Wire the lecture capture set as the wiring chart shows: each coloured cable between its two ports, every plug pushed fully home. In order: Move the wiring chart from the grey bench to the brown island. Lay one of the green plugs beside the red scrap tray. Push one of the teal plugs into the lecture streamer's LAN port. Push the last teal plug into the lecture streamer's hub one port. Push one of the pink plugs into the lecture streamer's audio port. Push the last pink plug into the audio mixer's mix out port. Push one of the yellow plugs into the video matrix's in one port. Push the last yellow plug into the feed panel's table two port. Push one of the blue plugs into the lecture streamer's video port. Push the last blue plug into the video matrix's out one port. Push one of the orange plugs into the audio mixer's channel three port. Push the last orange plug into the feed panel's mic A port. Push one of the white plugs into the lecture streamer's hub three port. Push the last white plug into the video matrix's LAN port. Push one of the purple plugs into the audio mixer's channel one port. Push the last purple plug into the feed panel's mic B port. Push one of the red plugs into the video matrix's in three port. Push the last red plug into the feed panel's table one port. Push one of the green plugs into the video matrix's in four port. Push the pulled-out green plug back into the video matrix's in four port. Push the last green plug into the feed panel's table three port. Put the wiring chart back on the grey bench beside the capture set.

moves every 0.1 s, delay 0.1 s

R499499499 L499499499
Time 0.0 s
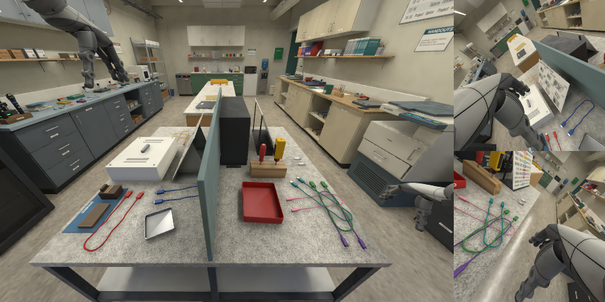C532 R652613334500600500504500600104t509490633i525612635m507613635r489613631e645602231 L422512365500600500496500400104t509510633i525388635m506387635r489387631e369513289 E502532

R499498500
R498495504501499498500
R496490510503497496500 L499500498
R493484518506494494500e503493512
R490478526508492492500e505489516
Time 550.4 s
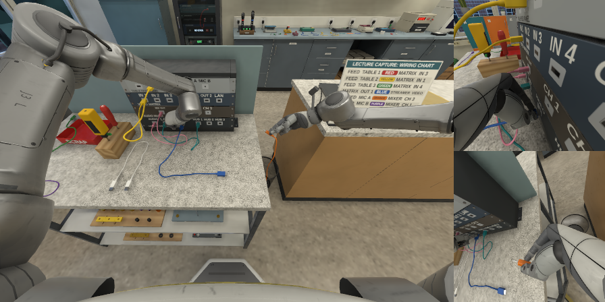C548 R548603370415543471502559581002t516535635i518558635m507548567r489547560e637537296 L444619406504586551600496499000t517462634i518442633m507451567r489453560e424521333 E500548

Rt501516495 Lt504469486
Rt501516495 Lt504469486
Rt501516495 Lt504469486
Rt501516495 Lt504469486
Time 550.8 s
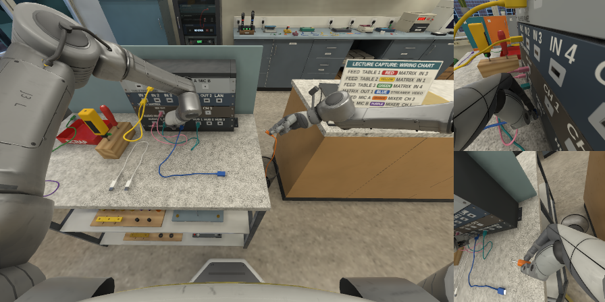C548 R548603370415543471502559581002t516535635i519558636m507548567r489547560e637537296 L444619406504586551600496499000t517462634i518442633m507451567r489453560e424521333 E500548

Rt502516495 Lt504469486
Rt502516495 Lt504469486
Rt502516495 Lt504469486
Rt502516495 Lt504469486
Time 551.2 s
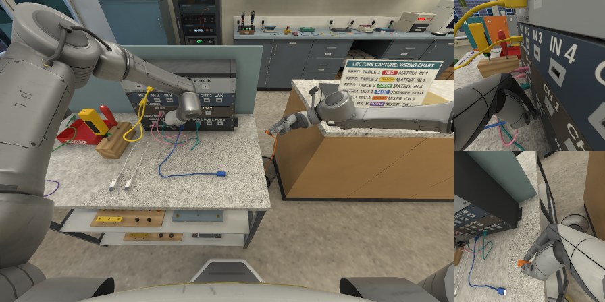C548 R548603370415543471502559581002t516535635i519558636m507548567r489547560e637537296 L444619406504586551600496499000t517462634i518442633m507451567r489453560e424521333 E500548

Rt502516495 Lt504469486
Lt504469486
Lt504469486
Lt504469486
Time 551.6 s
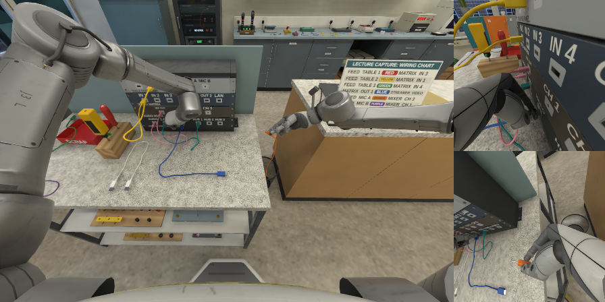C548 R548603370415543471502559581002t516535635i519558636m507548567r489547560e637537296 L444619406504586551600496499000t517462634i518442633m507451567r489453560e424521333 E500548

Lt504469486
Lt504469486
Lt504469486
Lt504469486
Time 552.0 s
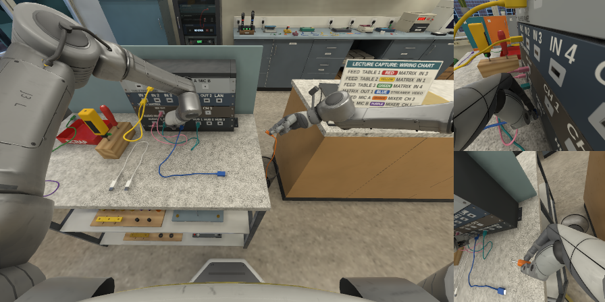C548 R548603370415543471502559581002t516535635i519558636m507548567r489547560e637537296 L444619406504586551600496499000t517462634i518442633m507451567r489453560e424521333 E500548

Lt504469486
Lt504469486
Lt504469486
Lt504469486
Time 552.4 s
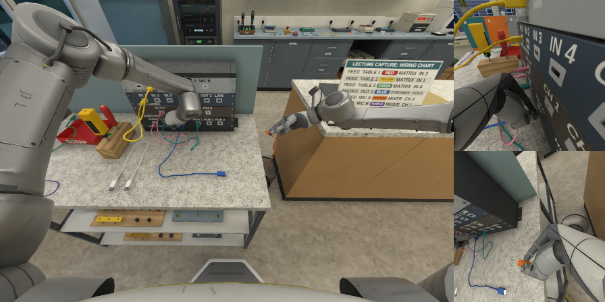C548 R548603370415543471502559581002t516535635i519558636m507548567r489547560e637537296 L444619406504586551600496499000t517462634i518442633m507451567r489453560e424521333 E500548

Lt504469486
Lt504469486
Lt504469486
Lt504469486
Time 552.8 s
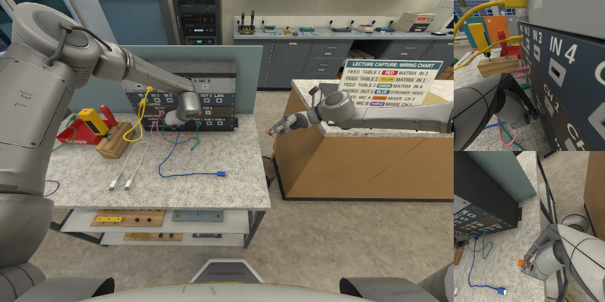C548 R548603370415543471502559581002t516535635i519558636m507548567r489547560e637537296 L444619406504586551600496499000t517462634i518442633m507451567r489453560e424521333 E500548

Lt504469486
Lt504469486
Lt504469486
Lt504469486
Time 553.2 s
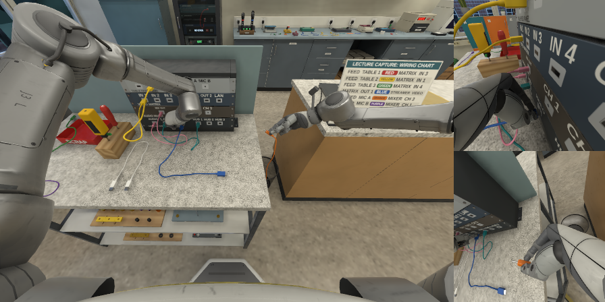C548 R548603370415543471502559581002t516535635i519558636m507548567r489547560e637537296 L444619406504586551600496499000t517462634i518442633m507451567r489453560e424521333 E500548

Lt504469486
Lt504469486
Lt504469486
Lt504469486
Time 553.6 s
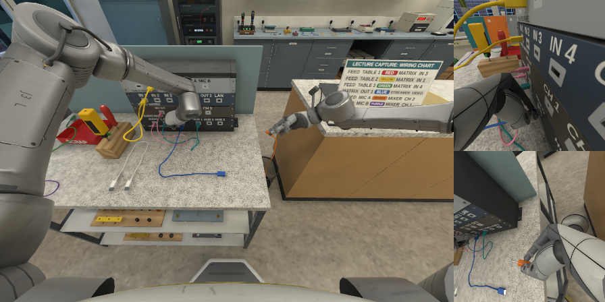C548 R548603370415543471502559581002t516535635i519558636m507548567r489547560e637537296 L444619406504586551600496499000t517462634i518442633m507451567r489453560e424521333 E500548

Lt504469486
Lt504469486
Lt504469486
Lt504469486
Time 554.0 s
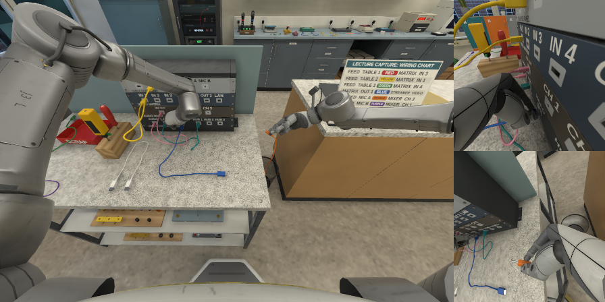C548 R548603370415543471502559581002t516535635i519558636m507548567r489547560e637537296 L444619406504586551600496499000t517462634i518442633m507451567r489453560e424521333 E500548

Lt504469486
Lt504469486
Lt504469486
Lt504469486
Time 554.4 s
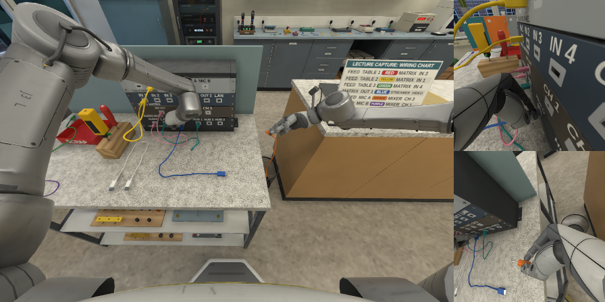C548 R548603370415543471502559581002t516535635i519558636m507548567r489547560e637537296 L444619406504586551600496499000t517462634i518442633m507451567r489453560e424521333 E500548

Lt504469486
Lt504469486
Lt504469486
Lt504469486
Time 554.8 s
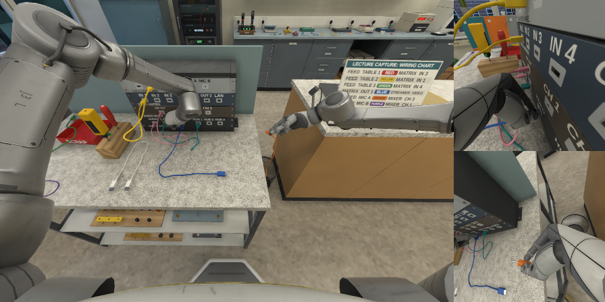C548 R548603370415543471502559581002t516535635i519558636m507548567r489547560e637537296 L444619406504586551600496499000t517462634i518442633m507451567r489453560e424521333 E500548

Lt504469486
Lt504469486
Lt504469486
Rt504516495 Lt504469486
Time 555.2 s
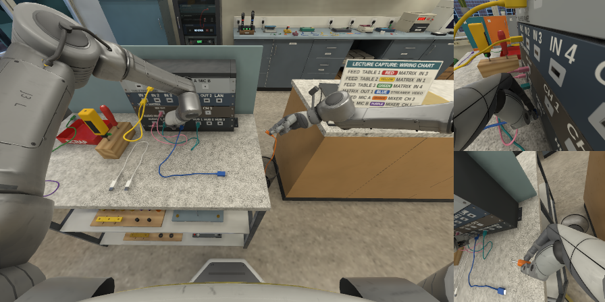C548 R548603370415543471502559581002t516535635i519558636m507548567r489547560e637537296 L444619406504586551600496499000t517462634i518442633m507451567r489453560e424521333 E500548

Rt505516495 Lt504469486
Rt505516495 Lt504469486
Rt505516495 Lt504469486
Rt505515495 Lt504469486
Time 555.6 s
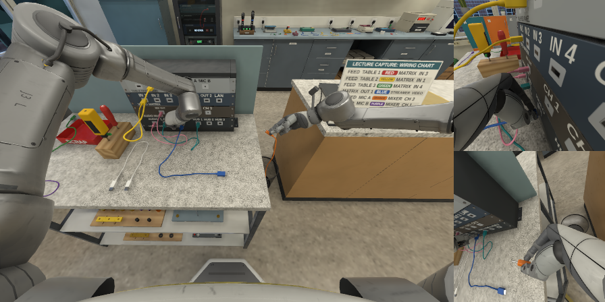C548 R548603370415543471502559581001t516535635i519558636m507548567r489547560e637537296 L444619406504586551600496499000t517462634i518442633m507451567r489453560e424521333 E500548

Rt505515495 Lt504469486
Rt505515495 Lt504469486
Rt505516495 Lt504469486
Rt505516495 Lt504469486
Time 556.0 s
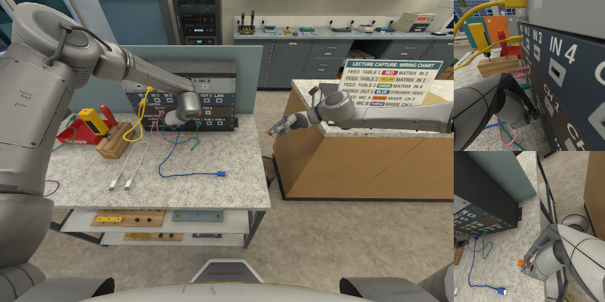C548 R548603370415543471502559581001t516535634i519558636m507548567r489547560e637537296 L444619406504586551600496499000t517462634i518442633m507451567r489453560e424521333 E500548

Rt505515495 Lt504469486
Rt505515495 Lt504469486
Rt505515495 Lt504469486
Rt505515496 Lt504469486
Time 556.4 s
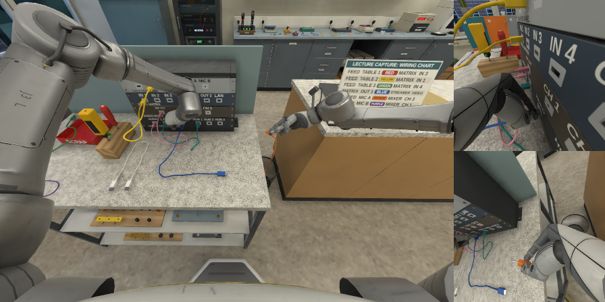C548 R548603370415543471502559581001t516535634i519558636m507548567r489547560e637537296 L444619406504586551600496499000t517462634i518442633m507451567r489453560e424521333 E500548

Rt505515496 Lt504469486
Rt505515496 Lt504469486
Rt506516495 Lt504469486
Rt506516495 Lt504469486
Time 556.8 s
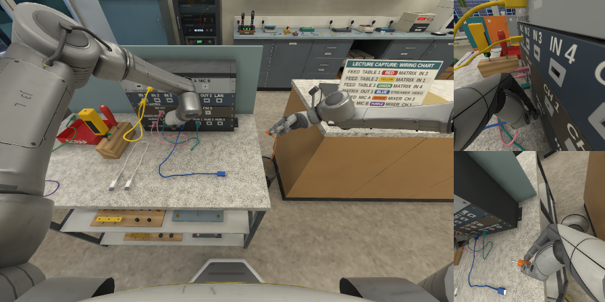C548 R548603370415543471502559581002t516535634i519557636m507548567r489547560e637537296 L444619406504586551600496499000t517462634i518442633m507451567r489453560e424521333 E500548

Rt506516495 Lt504469486
Rt506516495 Lt504469486
Rt506516495 Lt504469486
Rt506516495 Lt504469486
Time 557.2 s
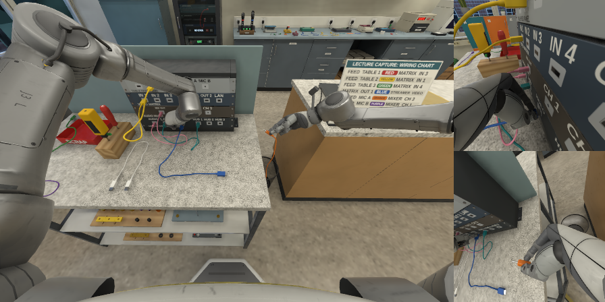C548 R548603370415543471502559581002t516535634i519558636m507548567r489547560e637537296 L444619406504586551600496499000t517462634i518442633m507451567r489453560e424521333 E500548

Rt506516495 Lt504469486
Rt506516495 Lt504469486
Rt506516495 Lt504469486
Rt506516495 Lt504469486
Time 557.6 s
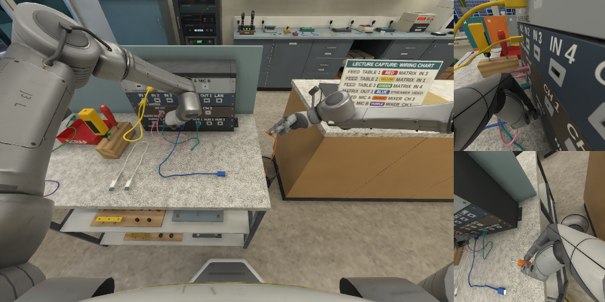C548 R548603370415543471502559581001t516535634i519558636m507548567r489547560e637537296 L444619406504586551600496499000t517462634i518442633m507451567r489453560e424521333 E500548

Rt506515495 Lt504469486
Rt506515495 Lt504469486
Rt506515496i502484493 Lt504469486
Rt506515496 Lt504469486
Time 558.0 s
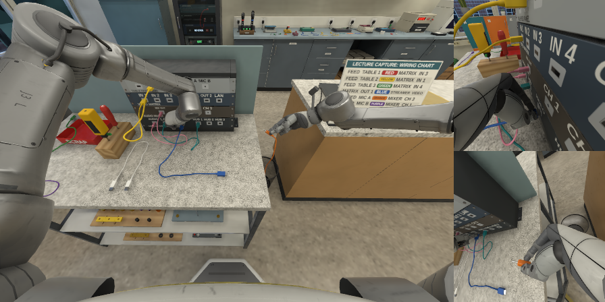C548 R548603370415543471502559581002t516535634i519558636m507548567r489547560e637537296 L444619406504586551600496499000t517462634i518442633m507451567r489453560e424521333 E500548

Rt506516496 Lt504469486
Rt507516496 Lt504469486
Rt507516495 Lt504469486
Rt507516495 Lt504469486
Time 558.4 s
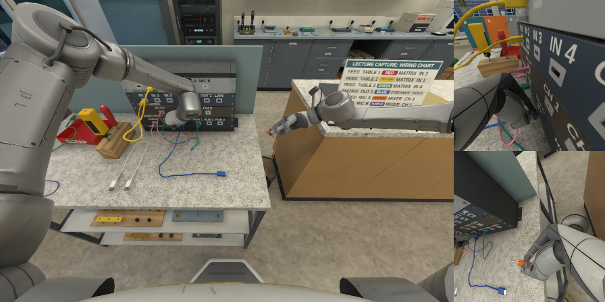C548 R548603370415543471502559581002t516535635i519557636m507548567r489547560e637537296 L444619406504586551600496499000t517462634i518442633m507451567r489453560e424521333 E500548

Rt507516495 Lt504469486
Rt507516496 Lt504469486
Rt507516496 Lt504469486
Rt507516495 Lt504469486
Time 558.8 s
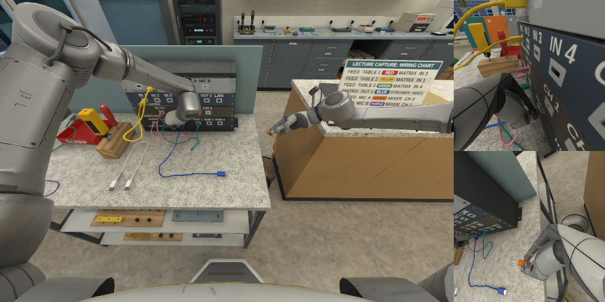C548 R548603370415543471502559581002t516535634i519557636m507548567r489547560e637537296 L444619406504586551600496499000t517462634i518442633m507451567r489453560e424521333 E500548

Rt507516495 Lt504469486
Rt507516495 Lt504469486
Rt507516495 Lt504469486
Rt507516495 Lt504469486
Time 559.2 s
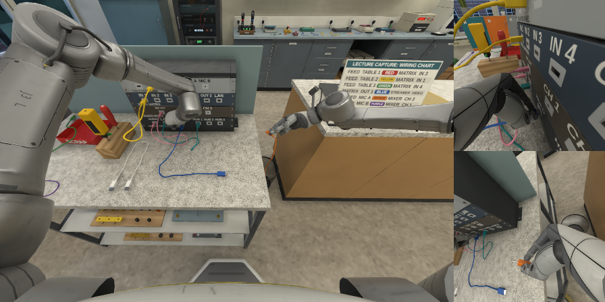C548 R548603370415543471502559581001t516535635i519558636m507548567r489547560e637537296 L444619406504586551600496499000t517462634i518442633m507451567r489453560e424521333 E500548

Rt507516495 Lt504469486
Rt507516495 Lt504469486
Rt507516495 Lt504469486
Rt507516495 L498500503t504469486
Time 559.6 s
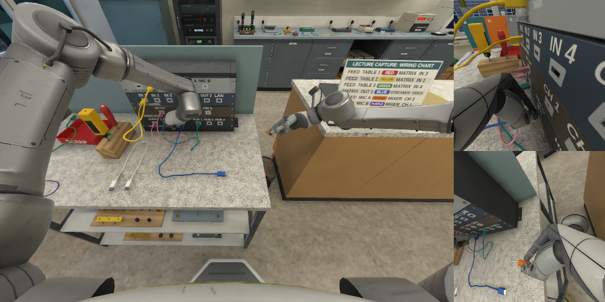C548 R548603370415543471502559581001t516535635i519558636m507548567r489547560e637537296 L444619406504586551600496499000t517462634i518442633m507451567r489453560e424521333 E500548

Rt507516495 L498499498t504469486
Rt507516495 L498498492t504469486
Rt507516495 L499497484t504469486
Rt508516495 L499495478t503473488i504520490
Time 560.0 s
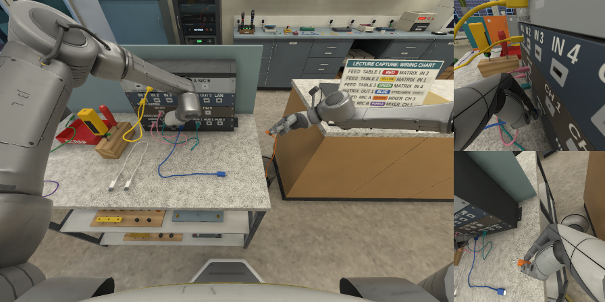C549 R548603370415543471502559581001t516535635i519558636m507548567r489547560e637537294 L443619404504586551600496499000t517462634i518442633m507451567r489453560e423520332 E500548

Rt508516495 L499495475t502481493i502512495
Rt508516495 L499496474t501486495i501508497e500491497
Rt508516495 L499497473t502483494i502511496
Rt508516495 L499497472t502480493i503514494
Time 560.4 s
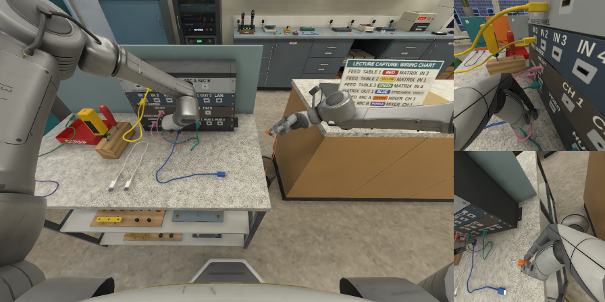C549 R548603370415543471502559581001t516535635i519558636m507548567r489547560e637536294 L443618395504585552600496499000t517462634i518442634m507451567r489453560e421515330 E500548

Rt508516495 L499497471t502477491i503518492
Rt508516495 L499499471t503474489i504521490
Rt508516495 L498500471t503471487i504523489
Rt508516495 L498502471t504469486i505524488
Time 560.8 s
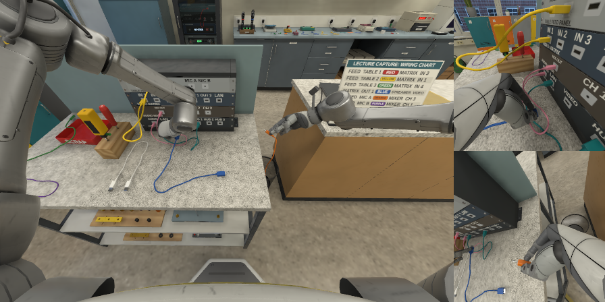C549 R548603370415543471502559581001t516535635i519558636m507548567r489547560e637537294 L443617384504585552600496499000t517462634i518442634m507451567r489453560e420510328 E500548

Rt508516495 L498504471t504469486
Rt508516495 L498506472t504469486
Rt508516495 L497507473t503473488i504520490
Rt508516495 L497509473t502481493i502512495e504504503
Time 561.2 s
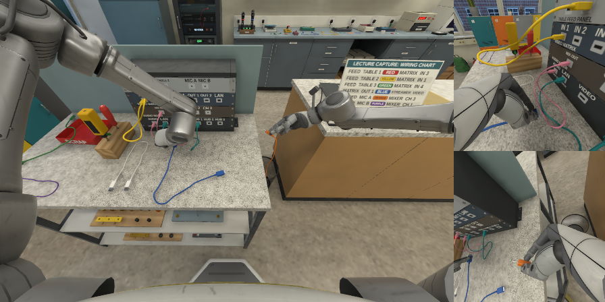C549 R548603370415543471502559581001t516535635i519558636m507548567r489547560e637537295 L442619371504585552600496499000t516462634i518443633m507451567r489453560e418510327 E500548

Rt508516495 L497510475t501486495i501507497
Rt508516495 L498510478t501486495
Rt508516495 L498510481t501486495
Rt508516495 L498510484t501487496i502509497
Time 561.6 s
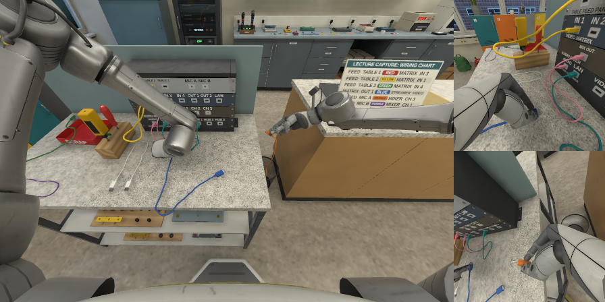C549 R548603370415543471502559581001t516535635i519558636m507548567r489547560e637537295 L442623361504585552600496499000t517461634i518441634m507451567r489453560e420512328 E500548

Rt508516495 L499511486t501487496
Rt508516495 L499511488t501487496
Rt508516495 L499511490t501487495i501510496
Rt508516495 L499510491t501487495
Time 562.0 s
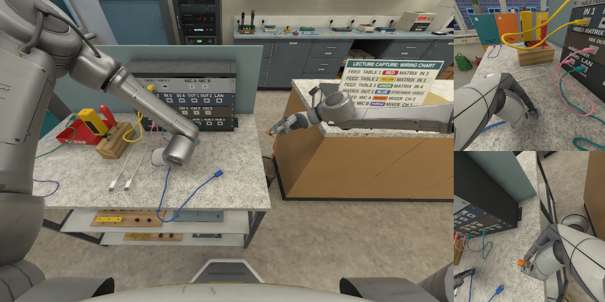C549 R548603370415543471502559581001t516535635i519558636m507548567r489547560e637537295 L441628357504586552600496499000t517461634i519441634m507451567r489453560e421515330 E500548

Rt508516495 L499510492t501487495
Rt508516495 L499508494t501487496
Rt508516495 Lt501486496
Rt508516495 L499502498t501485495i502510496
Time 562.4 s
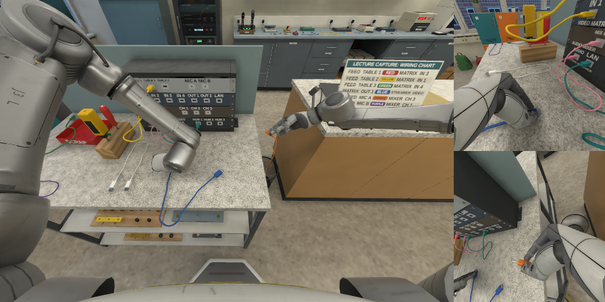C549 R548603370415543471502559581001t516535635i519558636m507548567r489547560e637537295 L441631354504585552600496499000t517462634i518441634m507451567r489453560e422519331 E500548

Rt508516495 Lt502482493i503514494
Rt508516495 Lt502479492i503517493
Rt508516495 Lt502475489i503520490
Rt508516495 Lt503472488i504523488
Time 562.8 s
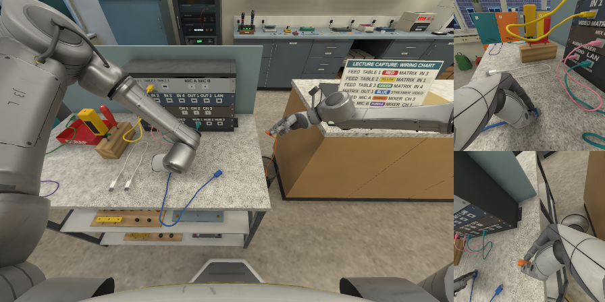C549 R548603370415543471502559581001t516535635i519558636m507548567r489547560e637537295 L441632354504585552600496499000t517461634i519441634m507451567r489453560e421519331 E500548

Rt508516495 Lt503470486i504525487
Rt508516495 Lt504470486
Rt508516495 Lt504469486i505523488
Rt508516495 Lt503469486
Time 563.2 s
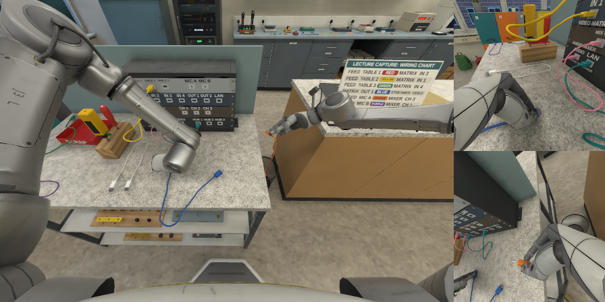C549 R548603370415543471502559581001t516535635i519558636m507548567r489547560e637537295 L441632354504585552600496499000t517461634i518442633m507451567r489453560e421519331 E500548

Rt508516495 Lt503470486
Rt508516495 Lt504470486
Rt508516495 Lt504470486
Rt508516495 Lt504470486
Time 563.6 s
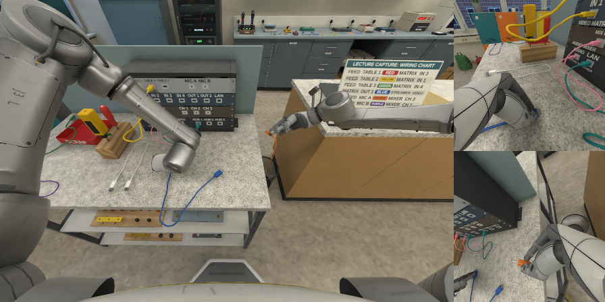C549 R548603370415543471502559581001t516535635i519558636m507548567r489547560e637537295 L441632354504585552600496499000t517461634i518442633m507451567r489453560e421519331 E500548

Rt508516495 Lt504470486
Rt508516495 Lt504470486
Rt508516495 Lt503473489i504521490m500501501r500501501
Rt508516495 Lt500487495i501507497m500502505r500502505
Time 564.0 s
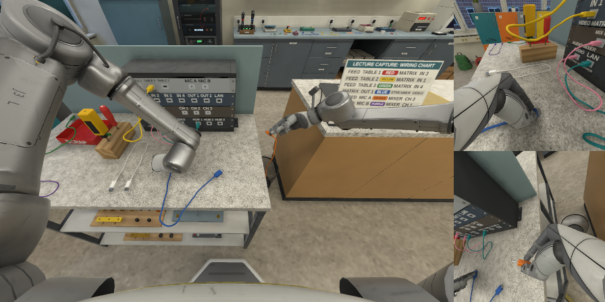C549 R548603370415543471502559581001t516535635i519558636m507548567r489547560e637537295 L441632354504585552600496499000t517461634i518442633m507451567r489453560e421519331 E500548

Rt508516495 Lt498507499i499489501m499502509r500503509
Rt508516495 Lt497516501i498481502m499501507r500501508
Rt508516495 Lt497518501i498480502r500501506
Rt508516495 Lt497517501i499488501m500500502r500501504
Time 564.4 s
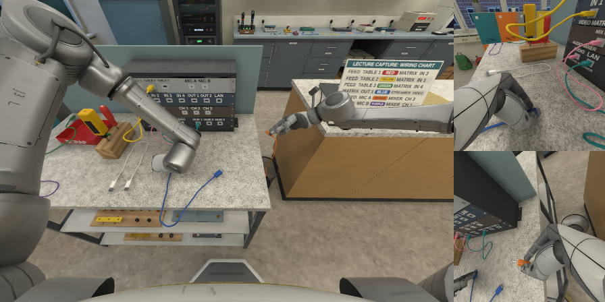C549 R548603370415543471502559581001t516535635i519558636m507548567r489547560e637537295 L441632354504586552600496499013t515469634i517428635m507453576r489456568e422519331 E500548

Rt508516495 Lt499506500i500497500m500500502
Rt508516495 Lt500499500i500501500m500500502
Rt508516495 Lm500500502
Rt508516495 Lt501497500i500501500m500500502
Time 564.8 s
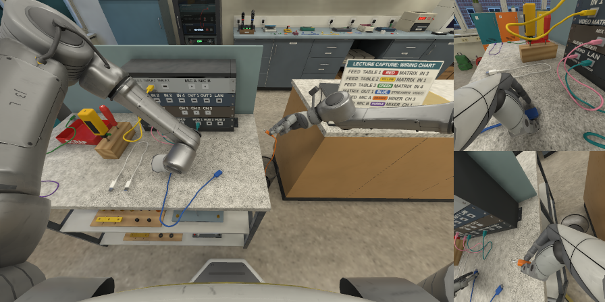C549 R548603370415543471502559581001t516535635i519558636m507548567r489547560e637537295 L441632354504586551600496499026t514479634i516421635m507453577r489457571e422519331 E500548

Rt508516495 Lm500500502
Rt508516495
Rt508516495
Rt508516495
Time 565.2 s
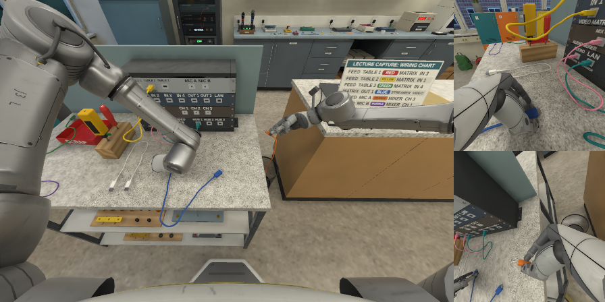C549 R548603370415543471502559581001t516535635i519558636m507548567r489547560e637537295 L441632354504586552600496499023t514477634i516422635m507453579r489457572e422519331 E500548

Rt508516495 L499497498
Rt508516495 L499491496
Rt508516495 L500486491
Rt508516495 L500484485502500501500
